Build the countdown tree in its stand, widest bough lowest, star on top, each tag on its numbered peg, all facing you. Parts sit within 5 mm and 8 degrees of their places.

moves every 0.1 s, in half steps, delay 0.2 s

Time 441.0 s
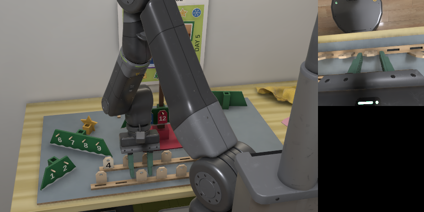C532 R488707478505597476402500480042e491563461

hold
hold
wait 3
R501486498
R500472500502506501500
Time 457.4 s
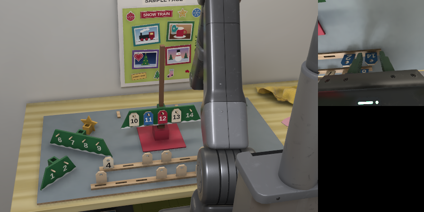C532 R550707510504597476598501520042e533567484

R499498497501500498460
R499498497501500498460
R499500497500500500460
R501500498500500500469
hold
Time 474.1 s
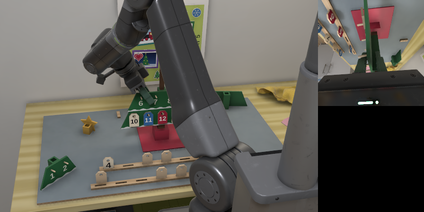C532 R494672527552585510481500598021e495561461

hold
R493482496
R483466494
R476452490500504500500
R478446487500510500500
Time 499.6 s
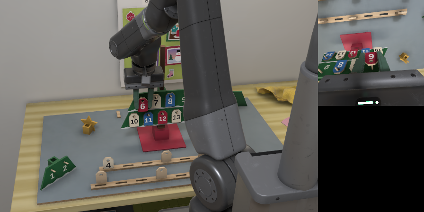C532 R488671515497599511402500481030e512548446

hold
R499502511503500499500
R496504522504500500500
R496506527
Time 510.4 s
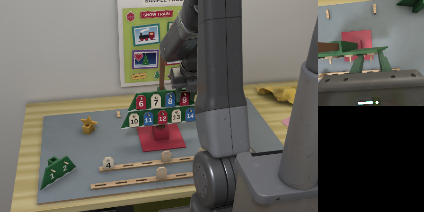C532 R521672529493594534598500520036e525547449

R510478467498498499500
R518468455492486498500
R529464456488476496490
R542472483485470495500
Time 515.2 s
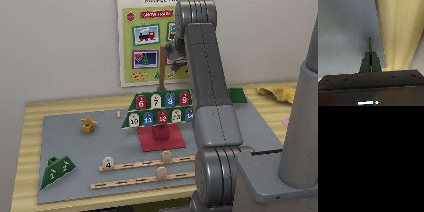C532 R549699585537593500499500600005e523597507

R519428453500558500500
R521424436500574500500
R518418424498584499500
R511416416498588499500
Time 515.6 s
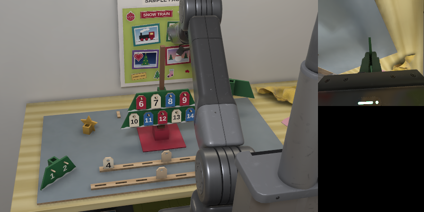C532 R552684578535593488533500595005e525590503

R502416416500588500500
R492416418500588500500
R482418420497588501500
R472418421497588501500
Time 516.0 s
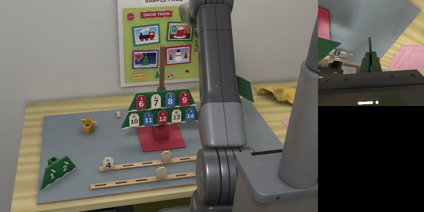C532 R554666561521593470583499556005e530579495

R463418426499588502500
R453418429500588500500
R446420433498590499500
R439420438499590502500
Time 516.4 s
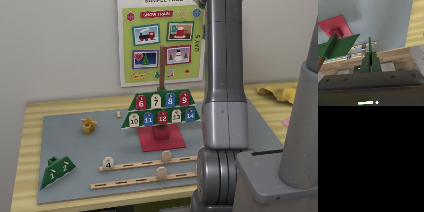C532 R548649545498593463600500494005e534566482

R434422445499588502500
R429424449499588502500
R427428454499586502500
R432434462500578500500
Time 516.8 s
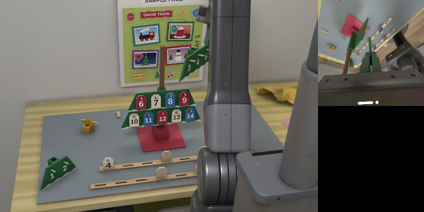C532 R534632533476593472576500434005e535553464

R442444469500566500500
R460460478499548502500
R476474486501530503500
R488486492500516500500
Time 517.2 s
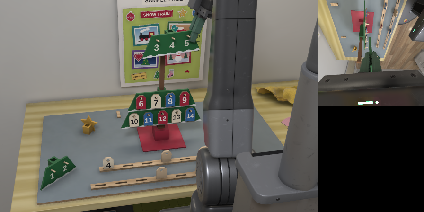C532 R522621526466593487535500406005e533545444

R496492496500506500500
hold
hold
R496500513500502500500
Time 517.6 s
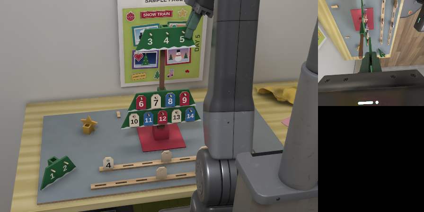C532 R519617524464593492521500402005e533543438

R493502528
R491508531
R493510523501500503500
R497510510
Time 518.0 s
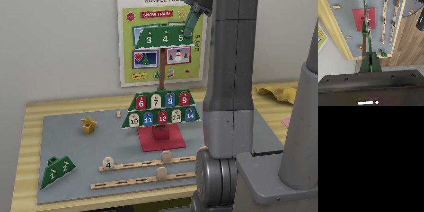C532 R518617528464593492520499402005e533544441

R500510500
R502516496
R499526497
R500550500
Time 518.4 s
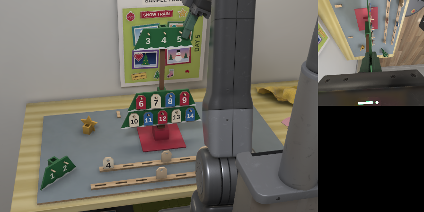C532 R517620531463592492520500402005e533545444

R500572500
R500582500
R500584500
R500586500
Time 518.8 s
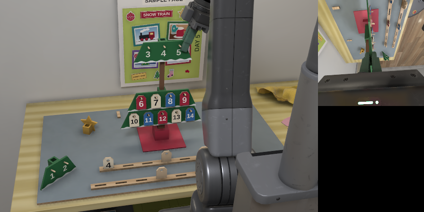C532 R517632531462592492520500402005e532546447

R500582500
R498566499
R498548499
R501526498
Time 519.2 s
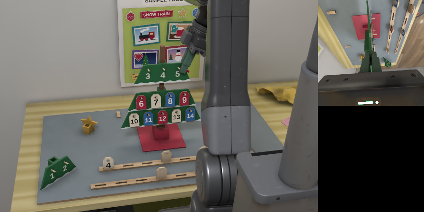C532 R517651532463592492520500402005e532549455

R502514496
hold
hold
hold
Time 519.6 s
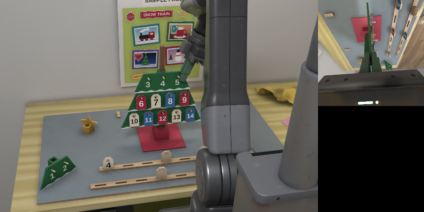C532 R517656532462592493520500402005e531551458

R499500497501500498516
hold
R499500497
hold
hold
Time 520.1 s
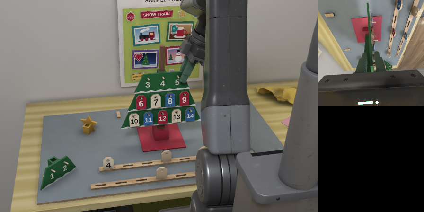C532 R517656532463593493520501402021e531550458

hold
R507482499
R513462500500498500500
R521444497500490500500
R527436496500476500500
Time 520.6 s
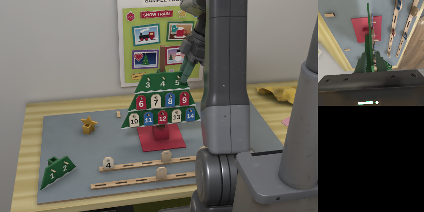C532 R517655532463593493520500402021e531550458

R525434486501450498500
R519440471502428496521
R504458453503416495500
R489480441502414496500
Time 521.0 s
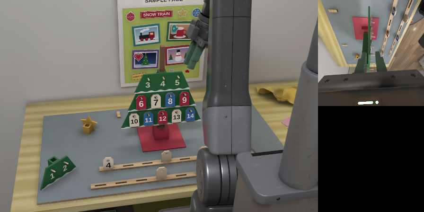C532 R522642531466593486539501408021e533549455

R476500437502414496500
R469516437504412497500
R464526442504412497500
R463532448504412500500
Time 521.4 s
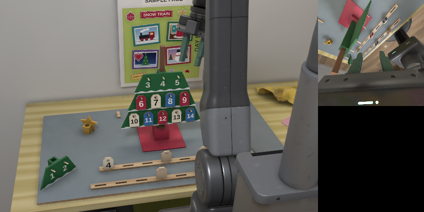C532 R521637520482594471586501449042e529547450

R462536452504412500500
R462538456504412500500
R460538460504412502500
R458540463503412504500
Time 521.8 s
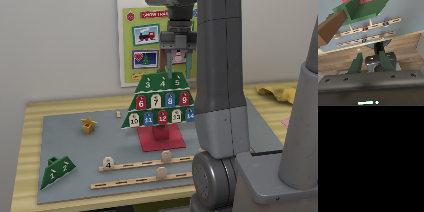C532 R513644509503595470599500512042e524546445

R456542467504412504500
R455544469504412504500
R454544471503412504500
R453544472503412504500
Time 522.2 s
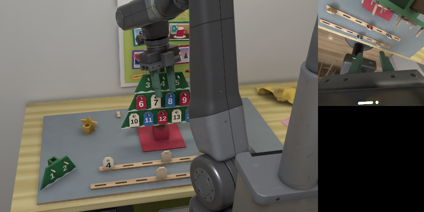C532 R504653501519596480571501571042e518545440

R453546474502412505500
R452546476500412504500
R451546478500412504500
R448548479499412506500
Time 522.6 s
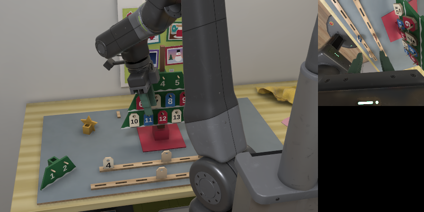C532 R493663495524597497512500599042e513545437

R448548479497412505500
R449548481497412505500
R449550481497412505500
R449552481498412504500
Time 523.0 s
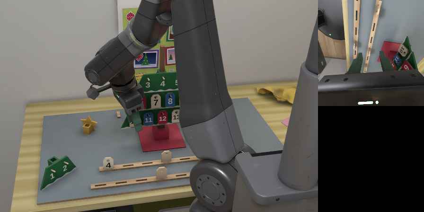C532 R482674491519598511448501586042e507547436

R448554483496412503500
R451554487496414503500
R457554492496420503500
R466552496496428503500
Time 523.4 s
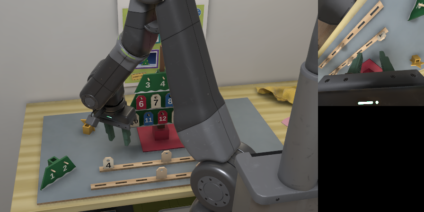C532 R471685487507598517407501536042e498550438

R479546501497452501500
R492538503498476499500
R499524502500492500500
R502512501
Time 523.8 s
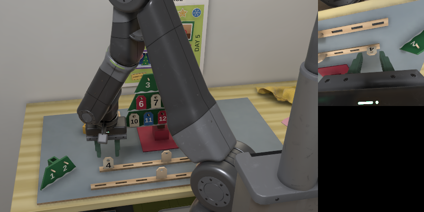C532 R463696486498599516401500486042e488556443

hold
hold
hold
hold
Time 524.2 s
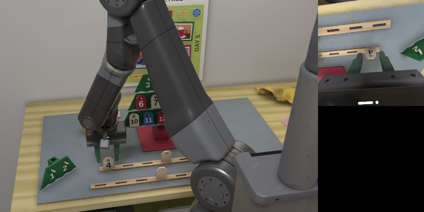C532 R462700487497599516402500483042e485559445

hold
R504498500
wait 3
R501518503
R501534507
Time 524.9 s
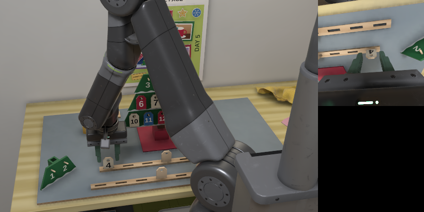C532 R463700487497599515402500483042e485558445

R501536507
R500526504
R502512501
R503502499500502500500
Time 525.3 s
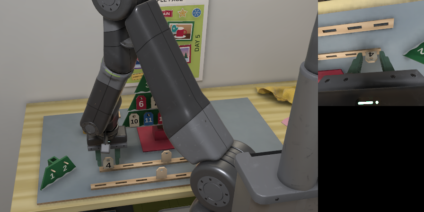C532 R463706488498599515401500483042e481562449

hold
R503498499500500500460
R502500501499500502460
R502500501499500502460
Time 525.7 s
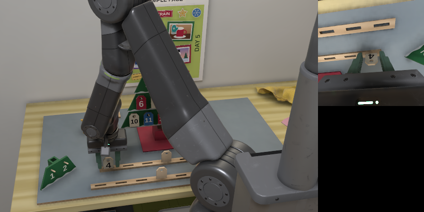C532 R463707488498599515401500484042e480564450

R503500499500500500465
hold
hold
hold
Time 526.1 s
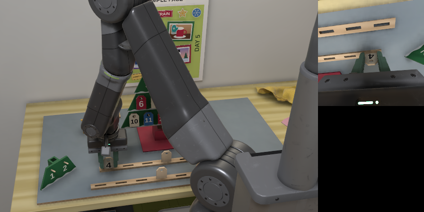C532 R463707488497599515401500483030e480564450

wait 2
R503482499
R506462501
R522438509
R540422518500498500500
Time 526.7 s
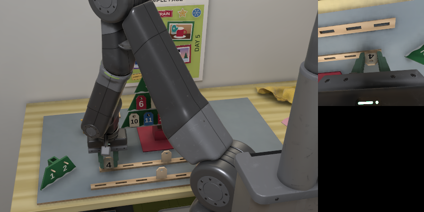C532 R463706488498599515401500484030e481563450

R558416527498498499500
R567416531
R572418534498500499500
R573422537498498499500
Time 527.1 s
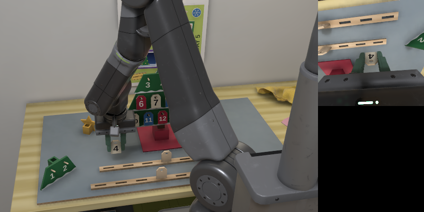C532 R470691492497599514402500482030e496553444

R574424539
R575426542
R573428546498500499500
R572430552498498499500
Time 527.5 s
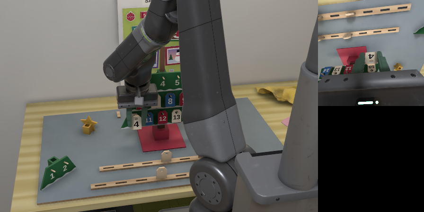C532 R486674499497599513402499481030e513546438

R565436557
R555446561
R532466552499500497500
R510486538
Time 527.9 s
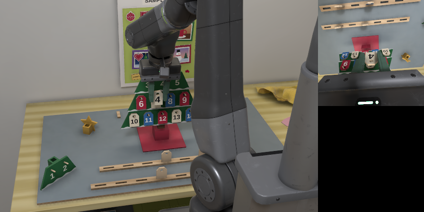C532 R499661509496599512402499480030e523543434

R499496524
R498498513
hold
hold
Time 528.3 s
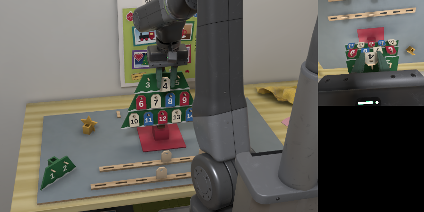C532 R505655519498599511402500480030e523544438

hold
hold
hold
R498500499
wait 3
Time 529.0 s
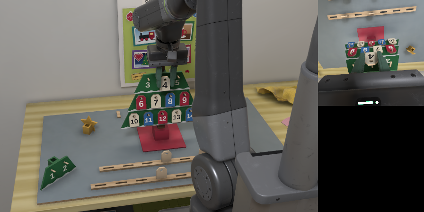C532 R504655520498599512402500480030e523544439

R498502508502500501500
R497504519504500502500
R497506523504500502500
R496504521502500501510
R498502513502500501506
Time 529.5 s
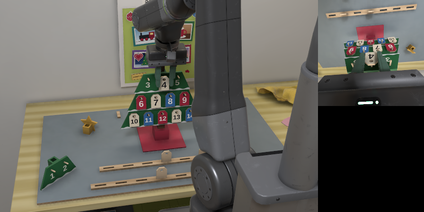C532 R504655521497599512402500480030e523545440

R499500506
R500500500
hold
hold
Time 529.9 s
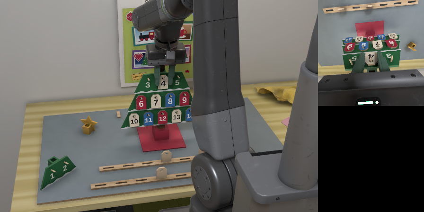C532 R503656525496599514402499480036e522546443

R501498498
hold
hold
R504488487
R506478474500504500500
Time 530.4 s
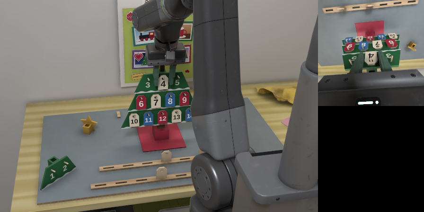C532 R503656525496599514402499480036e522546443

R508474466500524500500
R510474462498546499500
R511472456498566499500
R512474448500578500506
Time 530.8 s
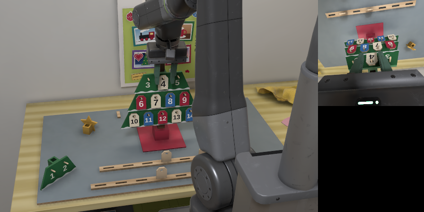C532 R504653521497599514401499488036e524544438

R512488444500586500500
R512506444497588501500
R509530455497588501500
R505548467500588500500
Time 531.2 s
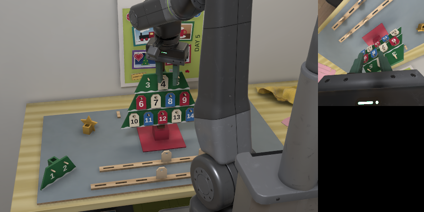C532 R507648511505599513409499541036e527542428

R502560479500588500500
R500562487499590502500
R499562493499590502500
R499562493497588501500
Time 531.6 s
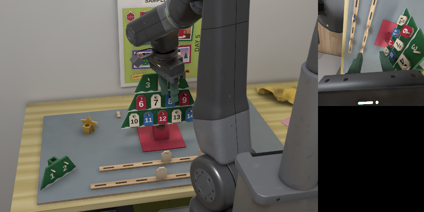C532 R508657503511599507453499588042e524542430

R497562496499588502500
R498562499500588500500
R498562499500588500500
R496562500500588500500
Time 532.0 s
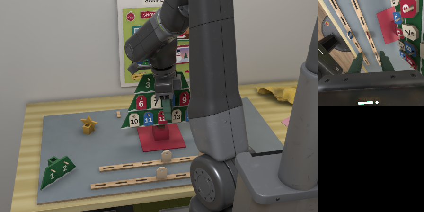C532 R507671502512599498517500599042e518546442

R496560500500588500500
R496560498501586503500
R499558497501580503500
R499554497500570500500
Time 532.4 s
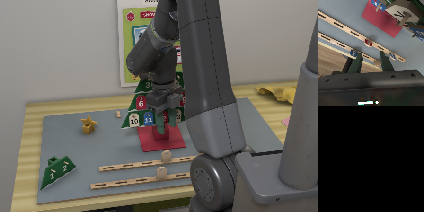C532 R506685502509599490574500567042e512552454

R499544497500546500500
R500536496502522501500
R503522495502508501500
R502512496500502500500
